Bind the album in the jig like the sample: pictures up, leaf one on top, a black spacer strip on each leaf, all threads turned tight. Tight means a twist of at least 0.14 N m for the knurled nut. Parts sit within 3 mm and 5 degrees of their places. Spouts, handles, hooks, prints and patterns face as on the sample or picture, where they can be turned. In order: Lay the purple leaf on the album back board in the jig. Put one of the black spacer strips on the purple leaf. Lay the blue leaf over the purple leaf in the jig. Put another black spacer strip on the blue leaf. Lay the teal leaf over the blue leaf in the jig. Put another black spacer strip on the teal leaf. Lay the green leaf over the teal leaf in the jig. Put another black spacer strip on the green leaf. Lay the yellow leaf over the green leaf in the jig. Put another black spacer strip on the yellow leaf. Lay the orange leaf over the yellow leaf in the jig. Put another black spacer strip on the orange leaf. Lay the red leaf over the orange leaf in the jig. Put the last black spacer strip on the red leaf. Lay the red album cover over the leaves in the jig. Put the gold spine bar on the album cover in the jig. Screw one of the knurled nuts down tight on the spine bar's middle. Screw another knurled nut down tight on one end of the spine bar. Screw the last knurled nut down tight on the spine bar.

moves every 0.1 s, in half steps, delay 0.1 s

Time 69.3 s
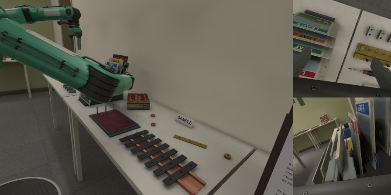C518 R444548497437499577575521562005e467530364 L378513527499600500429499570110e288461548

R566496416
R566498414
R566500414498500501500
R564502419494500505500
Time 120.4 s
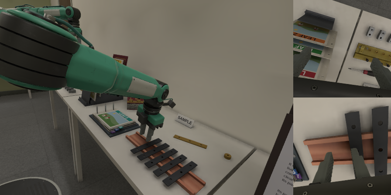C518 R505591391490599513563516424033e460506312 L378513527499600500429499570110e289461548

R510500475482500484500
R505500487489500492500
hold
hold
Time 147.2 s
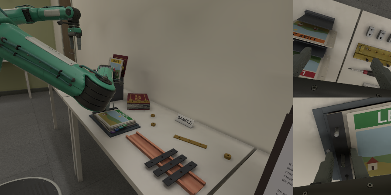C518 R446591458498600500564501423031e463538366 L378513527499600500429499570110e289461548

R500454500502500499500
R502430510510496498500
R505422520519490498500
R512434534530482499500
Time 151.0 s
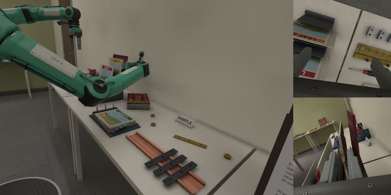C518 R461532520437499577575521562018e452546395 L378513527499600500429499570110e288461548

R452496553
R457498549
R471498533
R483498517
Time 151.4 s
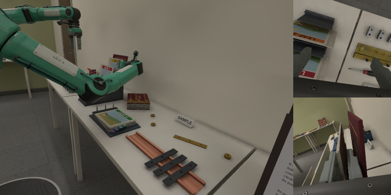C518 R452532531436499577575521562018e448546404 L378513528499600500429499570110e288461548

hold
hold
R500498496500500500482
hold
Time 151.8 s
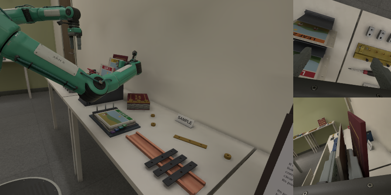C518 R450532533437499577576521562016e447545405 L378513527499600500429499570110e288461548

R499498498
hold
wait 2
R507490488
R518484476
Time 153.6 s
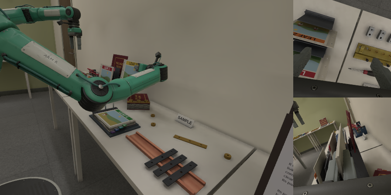C518 R487531487437499577575523562005e459543375 L378513527499600500429499570110e288461548

R496528458475502527500
R491530462474502525500
R491532462474502525500
R490534460475502527500
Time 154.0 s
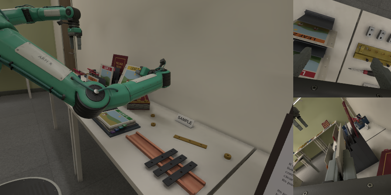C518 R488537477438501578569547555005e459545366 L378513527499600500429499570110e288461548

R489536459473502528500
R489538457473502528500
R489538457475502527500
R489540457475502527500
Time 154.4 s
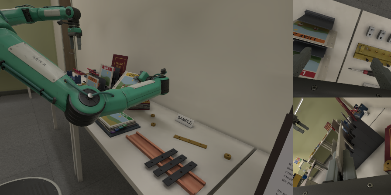C518 R486545468438503579557570542005e457546355 L378513527499600500429499570110e288461548

R486542456475500527500
R484544452475502527500
R483546450475502527500
R481548451475502527500
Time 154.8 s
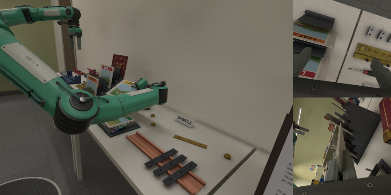C518 R484557457438506579539589524005e455547343 L378513527499600500429499570110e289461548

R481550449475502527500
R478554448474500525500
R477556447474500525500
R476556449476502524500
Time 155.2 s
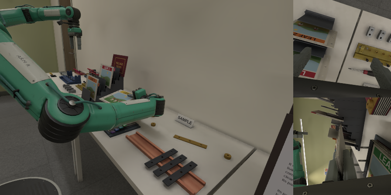C518 R480567448438508578522597508005e453546336 L378513527499600500429499570110e289461548

R480544458481502520500
R485530472489500514500
R491514486494500507500
R496502497
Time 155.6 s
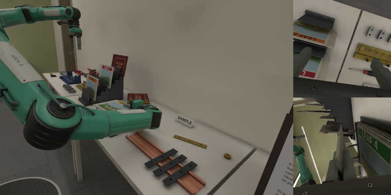C518 R477577439437509577507600494005e450546330 L378513527499600500429499570110e289461548

hold
hold
R497498499
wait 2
R496496502
hold
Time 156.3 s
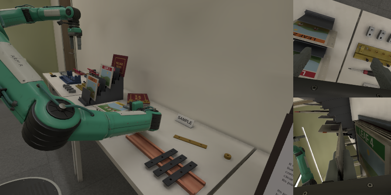C518 R476578438437509577506600493005e450546330 L378513527499600500429499570110e289461548

hold
hold
R498504496
R498510496
R497514499
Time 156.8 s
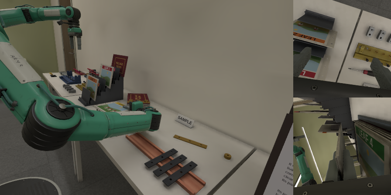C518 R476578438437509577506600493005e450546330 L378513527499600500429499570110e289461548

R497514499
R497516499
R496516500
hold
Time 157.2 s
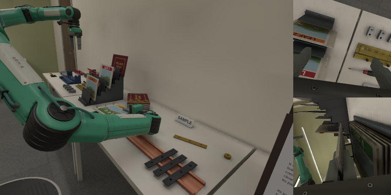C518 R476582438437509577506600493005e449548331 L378513527499600500429499570110e289461548

R497502499
hold
hold
R498500501496500497500
R498504501493500494500
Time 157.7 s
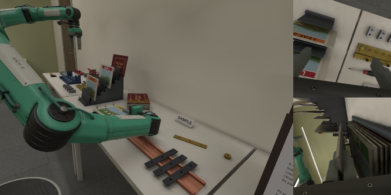C518 R476583438437509577506600493005e449548331 L378513527499600500429499570110e289461548

R498504501493500494500
R496504502494500496500
R496502502
hold
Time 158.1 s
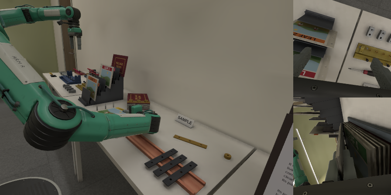C518 R476585439438515577509599488005e450547331 L378513527499600500429499570110e289461548

hold
R497498499499500498524
hold
R497498499500500500500
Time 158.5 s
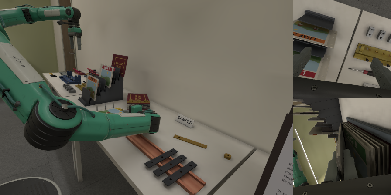C518 R476585439437516576510599488018e450547331 L378513527499600500429499570110e289461548

hold
hold
hold
R511498486
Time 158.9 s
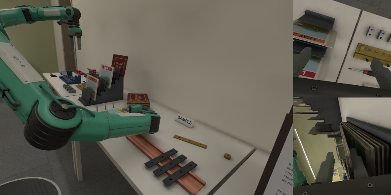C518 R476585439437516576510599487029e450547331 L378513527499600500429499570110e289461548

R523498469
R533496458
R535496453
R535492453
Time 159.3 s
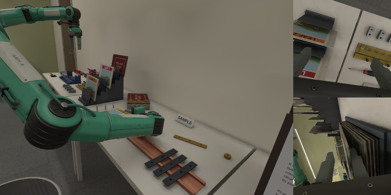C518 R481585433438516577510599488029e451545330 L378513527499600500429499570110e289461548

R534486451497500499500
R536486445486500489500
R538492440474500477500
R536502436467500471500
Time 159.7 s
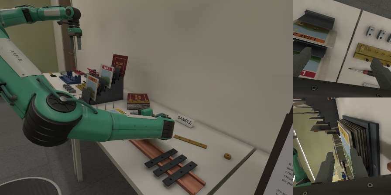C518 R489583422438521576513598483029e453540327 L378513527499600500429499570110e289461548

R537510434463500469500
R537514434460498466500
R539514433458498467503
R539512433461500468500
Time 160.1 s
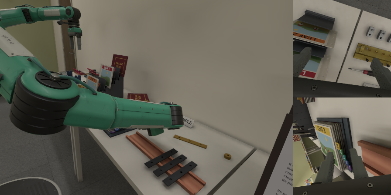C518 R498585408447554565534584458029e456527318 L378513527499600500429499570110e289461548

R540512430460500466500
R540512430460500466500
R540508430461500468500
R539508428461500468500
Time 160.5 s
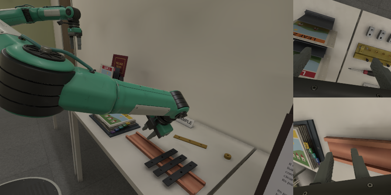C518 R507589393464582544552557437032e457517312 L378513527499600500429499570110e289461548

R540508430460500466500
R541506432461500468500
R540504435463500469500
R529502449471498476500
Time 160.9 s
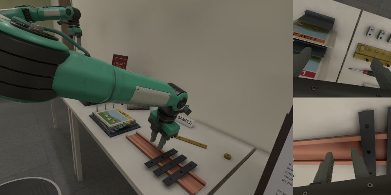C518 R517591378486598517562522425032e457510309 L378513527499600500429499570110e289461548

R519500465479498483500
R508500483489500492500
R500498496
hold
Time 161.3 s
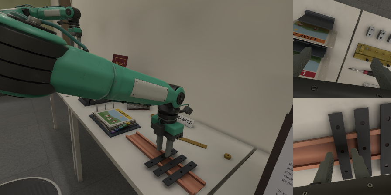C518 R522592370499600501564501423032e457508308 L378513527499600500429499570110e289461548

hold
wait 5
R496510502
R496524502
R497524499
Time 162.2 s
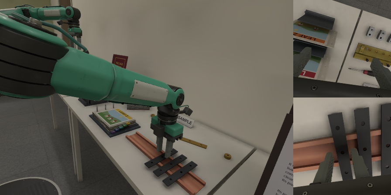C518 R522594370499600501564502423032e457509308 L378513527499600500429499570110e289461548

R497516499
hold
R496500500
R497498499499500498468
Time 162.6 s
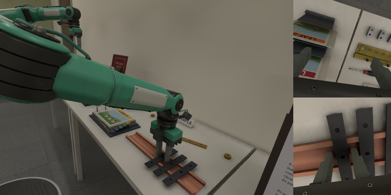C518 R522598370499600501564501423032e457511309 L378513527499600500429499570110e289461548

hold
hold
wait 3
R495480504
R489460510
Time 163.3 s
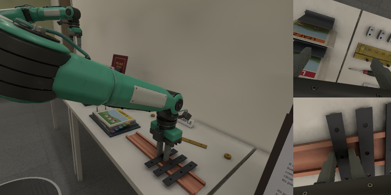C518 R522598370500600501564501423023e457511309 L378513527499600500429499570110e289461548

R475440527
R458432546
R444444564
R437462574
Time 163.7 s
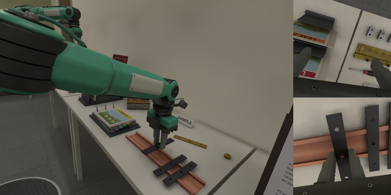C518 R517587376500600501564501423023e457506308 L378513527499600500429499570110e289461548

R431482579
R430492582
R426498583
R427498585
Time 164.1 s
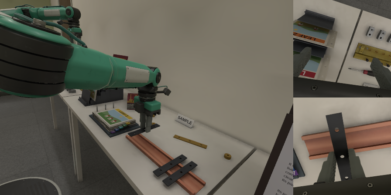C518 R502582393500600501564500423023e458510311 L378513527499600500429499570110e289461548

R427498585
R429498584
R426498583
R426498583
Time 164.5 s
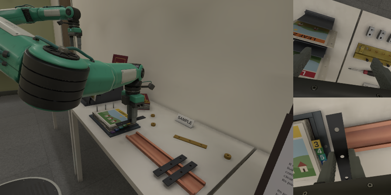C518 R487582411500600501564501423023e461519321 L378513527499600500429499570110e289461548

R428498582
R429498584e510540577
R428498582
R428498582
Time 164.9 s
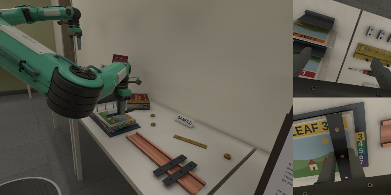C518 R471582429500600500564501423023e463529336 L378513527499600500429499570110e289461548

R428498582
R433498578
R448498560
R463498539
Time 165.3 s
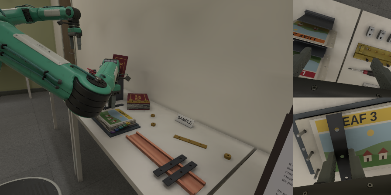C518 R456582447500600500564500423023e463537354 L378513527499600500429499570110e289461548

R482498517
hold
R499498498
hold
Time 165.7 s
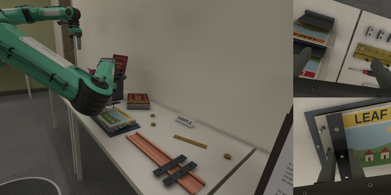C518 R451581452500600500564500423023e462539360 L378513527499600500429499570110e289461548

hold
hold
R501498497
hold
hold
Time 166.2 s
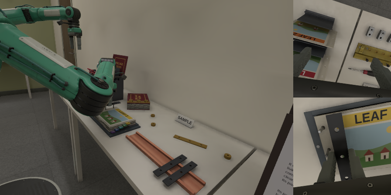C518 R452581452500600500564501423023e462539360 L378513527499600500429499570110e288461548

hold
R489500510
R479500521
R473502528
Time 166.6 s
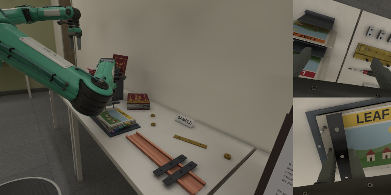C518 R450582454499600500564501423023e462539361 L378513527499600500429499570110e289461548

R475504527
R484508514
R495512503
R498512496
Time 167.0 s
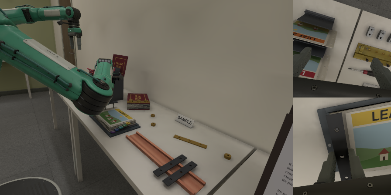C518 R446583458500600500564500423023e461541367 L378513528499600500429499570110e289461548

R499510498
R499510498
R497510499
hold
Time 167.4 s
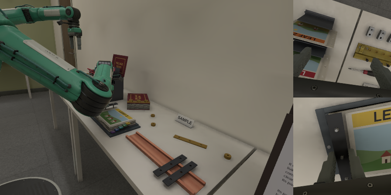C518 R446586458500600500564501423023e460542366 L378513527499600500429499570110e289461548

R499500498
hold
hold
R499508498
R499516498
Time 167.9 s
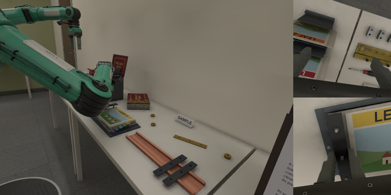C518 R446587458500600501564501423023e460542366 L378513527499600500429499570110e289461548

R497516499
R498512501499500498510
R499506498499500498508
R499500498
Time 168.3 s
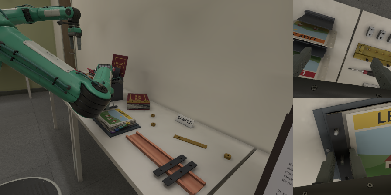C518 R446590458500600500564500423033e459544366 L378513527499600500429499570110e289461548

hold
hold
hold
R499478498
R498456501503500501500
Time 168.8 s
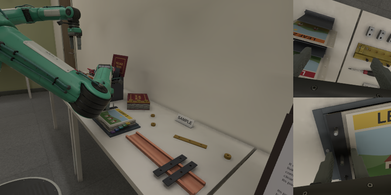C518 R446590458500600500564500423031e459544366 L378513527499600500429499570110e289461548

R496440506512494501500
R494438511521488501500
R493456519531480501500
R490478527542474500500
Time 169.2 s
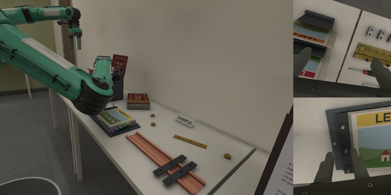C518 R446578460499599511569509428031e462540364 L378513527499600500429499570110e289461548

R489488527545472501500
R489488527545472501500
R487488528545474501500
R487486528546474498500
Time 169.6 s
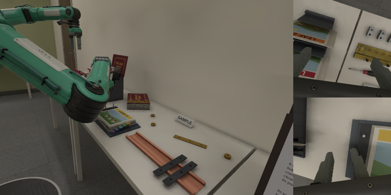C518 R443575467493590542582530450031e460541354 L378513527499600500429499570110e288461548

R486486527546472498500
R483486526545472501500
R483484526545472501500
R483482526547472500496
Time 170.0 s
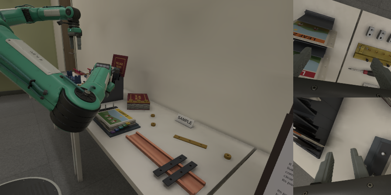C518 R440572473481571567589542481031e457543344 L378513527499600500429499570110e289461548

R481482526547472500500
R481482525545472501497
R481482525545472501500
R481482525544472499497e464552517
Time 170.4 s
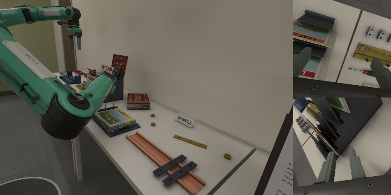C518 R436568479463542583589543518024e453547340 L378513527499600500429499570110e289461548

R480482523544472499500
R477480522547470500497
R479480521546472498500
R480480518544474499500
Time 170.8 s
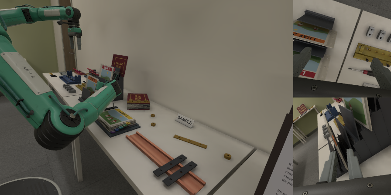C518 R433565484447517583583534545018e445558345 L378513527499600500429499570110e289461548

R484484512535480499500
R488488508522486501500
R493494503511492499500
hold
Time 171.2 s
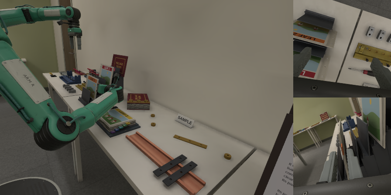C518 R431562486437499577575522562018e437567354 L378513527499600500429499570110e289461548

R499498498
hold
R496498502
R484498514
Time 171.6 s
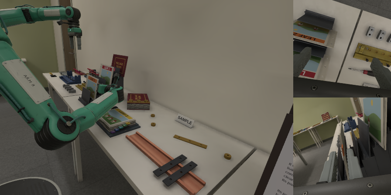C518 R430562486436499577575521562018e437567355 L378513527499600500429499570110e289461548

R472498531
R460498546
R452498553
R451498556
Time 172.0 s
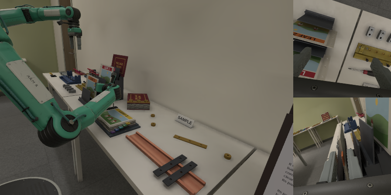C518 R424562494436499577575521563018e435568360 L378513527499600500429499570110e289461548

R457498549
R471498533
R485498516
R493498503
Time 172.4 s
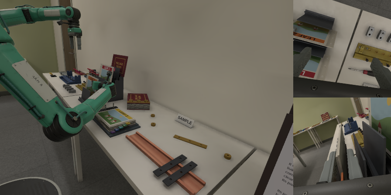C518 R416562504436499577575521562018e433570369 L378513528499600500429499570110e289461548

R497498499
hold
R499498498500500500482
hold
